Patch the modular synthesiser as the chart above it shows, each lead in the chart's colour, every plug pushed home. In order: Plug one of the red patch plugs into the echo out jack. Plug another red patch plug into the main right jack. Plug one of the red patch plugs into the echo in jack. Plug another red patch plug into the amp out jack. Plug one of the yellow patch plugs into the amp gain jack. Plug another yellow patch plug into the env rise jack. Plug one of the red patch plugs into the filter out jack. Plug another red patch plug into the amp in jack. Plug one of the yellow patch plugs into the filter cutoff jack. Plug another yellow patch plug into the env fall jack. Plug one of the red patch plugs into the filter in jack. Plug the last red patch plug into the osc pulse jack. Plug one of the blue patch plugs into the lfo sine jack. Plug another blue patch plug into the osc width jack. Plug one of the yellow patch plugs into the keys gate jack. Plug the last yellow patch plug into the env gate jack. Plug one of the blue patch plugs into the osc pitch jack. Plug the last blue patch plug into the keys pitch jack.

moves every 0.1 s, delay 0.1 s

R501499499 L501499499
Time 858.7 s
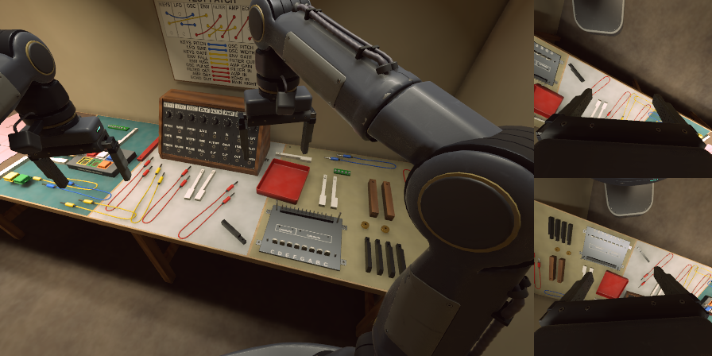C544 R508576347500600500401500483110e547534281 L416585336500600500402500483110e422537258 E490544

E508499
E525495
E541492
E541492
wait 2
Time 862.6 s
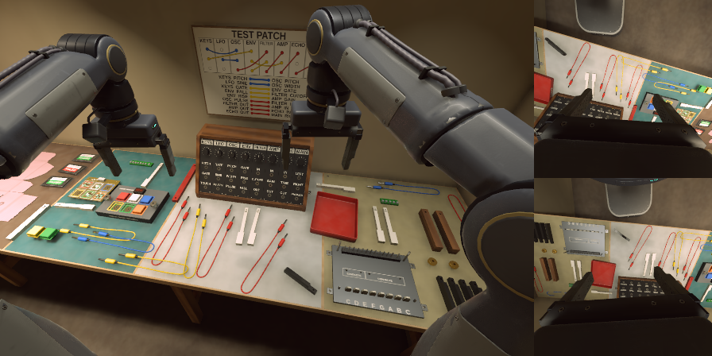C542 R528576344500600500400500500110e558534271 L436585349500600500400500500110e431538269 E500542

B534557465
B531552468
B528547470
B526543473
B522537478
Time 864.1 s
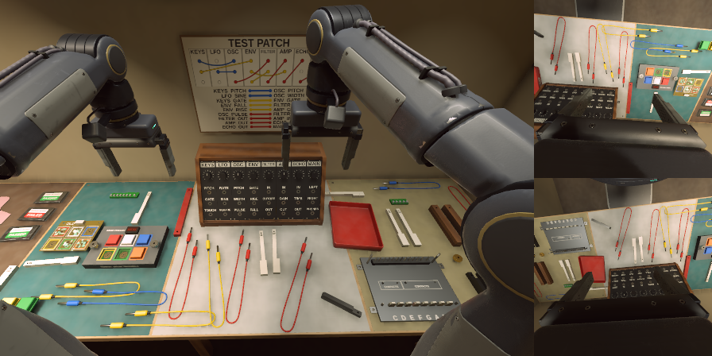C542 R528576344500600500400500500110e556534272 L436585349500600500400500500110e428538271 E500542

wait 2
L503501500500500499500
L508504501500501497500
L514507503500502494500
L520510505500503491500
L527512507500503487500e494505509
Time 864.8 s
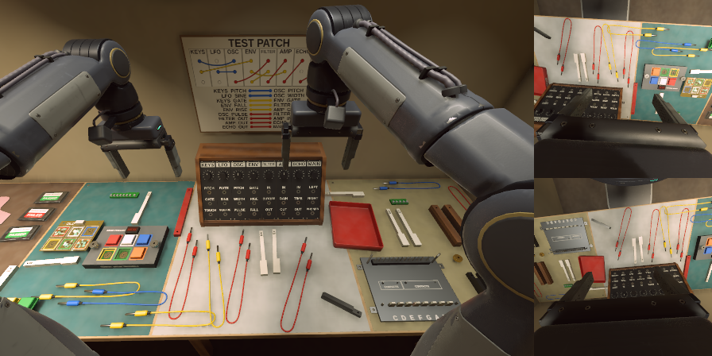C542 R528576344500600500400500500110e556534272 L440588350506600500400506502110e428538272 E500542

L534514508500503484500e492506510
L538514508500503481500e491507511
L543512508500502477500e490508512
L547509508500501474500e488510513
L549504508499499471500e486511513
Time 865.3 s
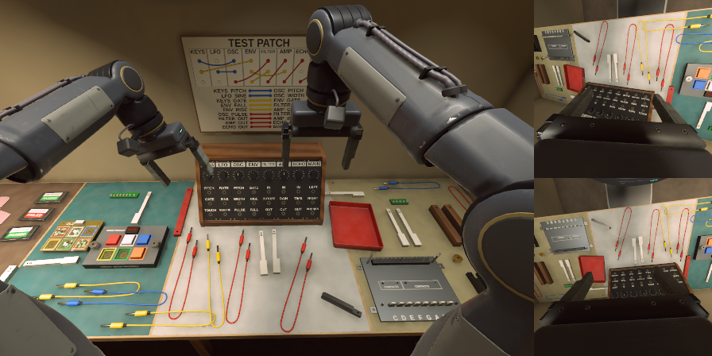C542 R528576344500600500400500500110e556534272 L459595355539592498408539506110e424541277 E500542

L550498509499497468500e483513513
L548490510498495465500e480515513
L544481512498493463500e477518512
L536473515499491462500e475519510
L528468518500488460500e472522508
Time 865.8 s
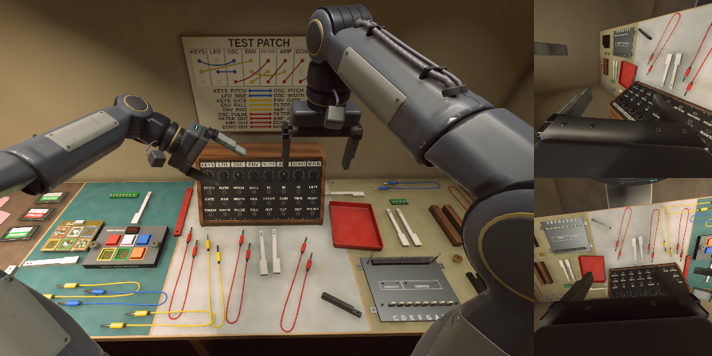C542 R528576344500600500400500500110e556534272 L483591360584554501446584499110e415548284 E500542

L517465522501485461500e470524506
L503466527501481463500e469526503
L489471531500476467500e467528499
L474481534496472472500e467530495
L459493537492469477500e467531491
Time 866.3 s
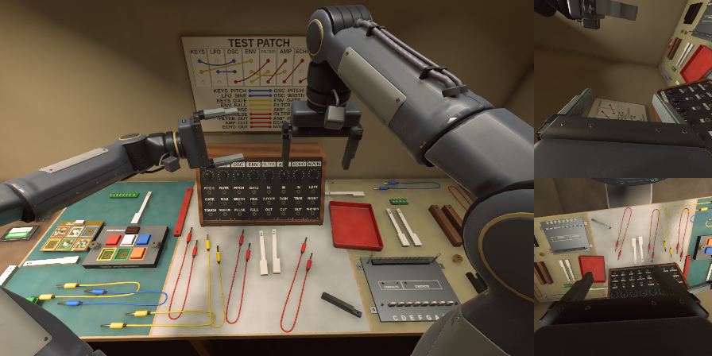C542 R528576344500600500400500500110e556534272 L486575374594494533509599492110e400560286 E500542

L445509537486467482500e467531486
L437524531480469487500e470528481
L432536523475471490500e472526477
L430545513471474492500e475525474
L432551502469478492500e479522471
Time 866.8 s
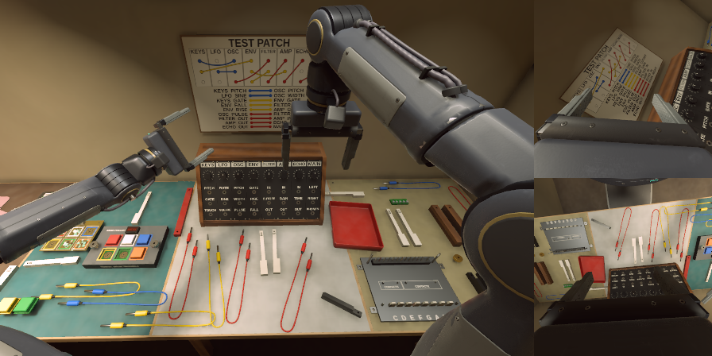C542 R528576344500600500400500500110e556534272 L455585391559493581543587477110e384575277 E500542

L435555492468481491500e482520469
L443553482469484490500e486516470
L448550474469487490500e489512469
L455546467471489489500
L463539464473491489500
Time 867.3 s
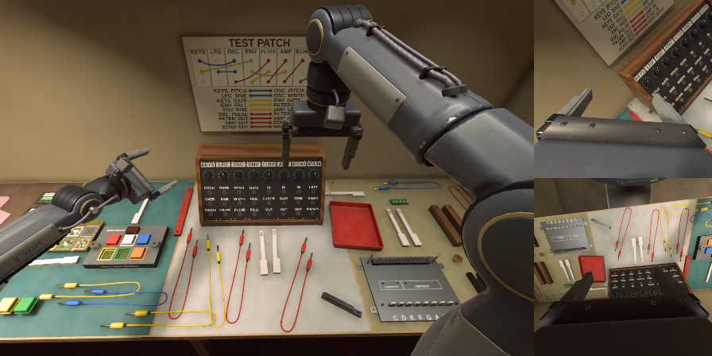C542 R528576344500600500400500500110e556534272 L424613383536534587567556451110e375585261 E500542

L468533462475492489500
L473527462478493488500
L479522464481494489500
L484517467483495490500e502497481
L488512471486496491500e503495484
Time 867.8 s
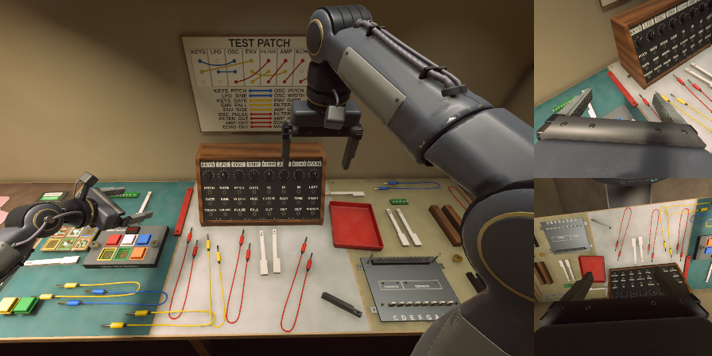C542 R528576344500600500400500500110e556534272 L409628364535559572581519445110e373589246 E500542

L491508476489496493500e502498487
L494505481492497495500
L496503486494499496500
L498501492497500498500
hold
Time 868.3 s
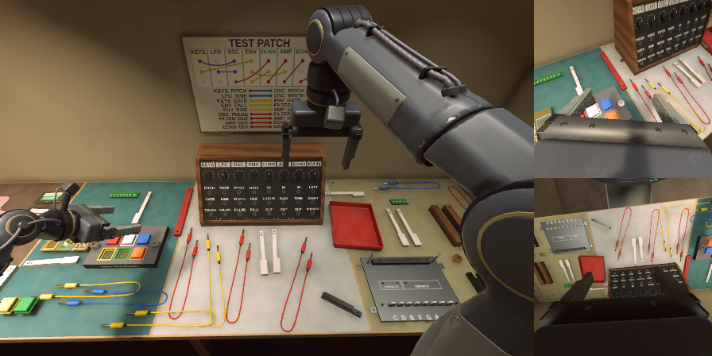C542 R528576344500600500400500500110e556534273 L404632354539567564585500448110e374589239 E500542

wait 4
L502498498
hold
hold
hold
R501500499
R499501500500499501500
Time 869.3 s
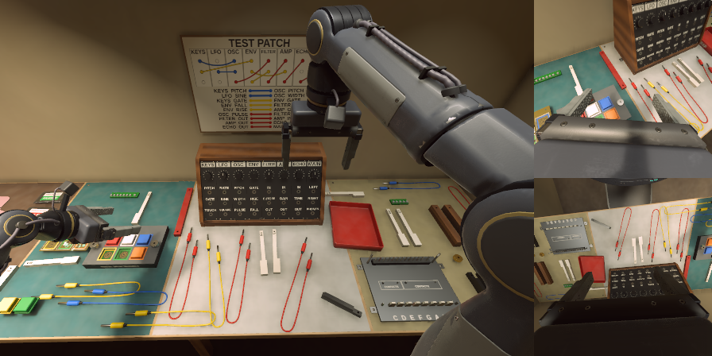C542 R528576344500600500400500500110e556534272 L404632354539567563585500448110e374589238 E500542

R495503502500498503500
R491506505501498506500
R487508507501497509500
R482510508502496511500e506502507
R478511510502496513500e508503508
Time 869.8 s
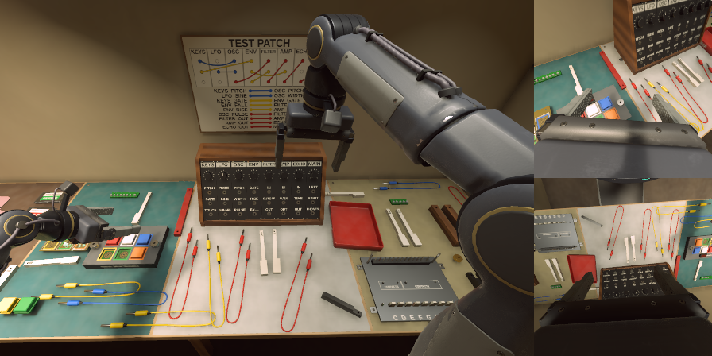C542 R523579347490600501401490496110e556535274 L404632354539567563585500448110e374589238 E500542

R475510511502496516500e508503509
R471509513503496518500e509504510
R468508514503497521500e511504510
R467505515503499523500e512505510
R466500516504501525500e514505510
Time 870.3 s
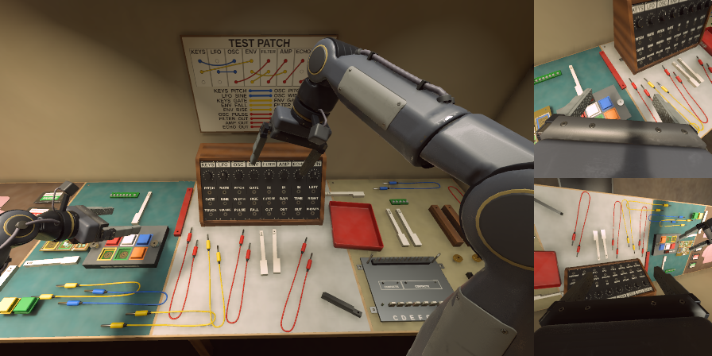C542 R508585354460592503409461489110e560537279 L404632354539567563585500448110e374589238 E500542

R466495518505503527500e516507511
R469489521505505528500e517507511
R474484524504508529500e518508511
R480480527504512530500e521508509
R489476530503516530500e523509508
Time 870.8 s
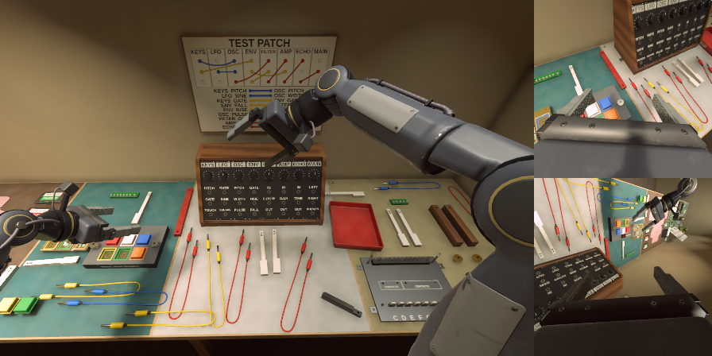C542 R491580365423562514436423491110e568540284 L404632353539567563585500448110e374589238 E500542

R499472534502519529500e525510507
R510472537500522528500e525511506
R522476540498525527500e526511504
R533481539496527524500e527511502
R544488537493529522500e529512499
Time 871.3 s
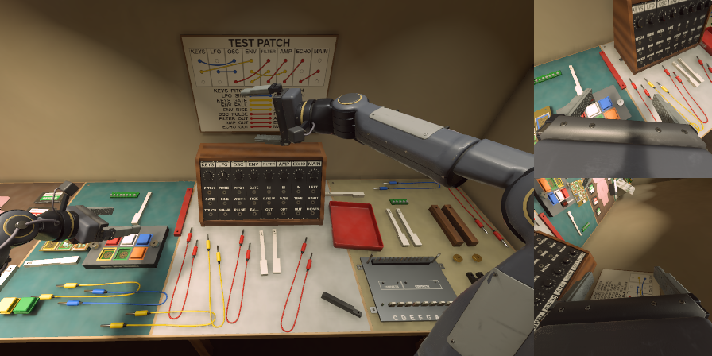C542 R495568384414520548481402507110e581545288 L404632353539567563585500448110e374589238 E500542

R552497532490530519500e528512496
R560508528486530517500e529513495
R565520522483530514500e529514494
R570535515479529512500e529515493
R572548506476528510500e529516491
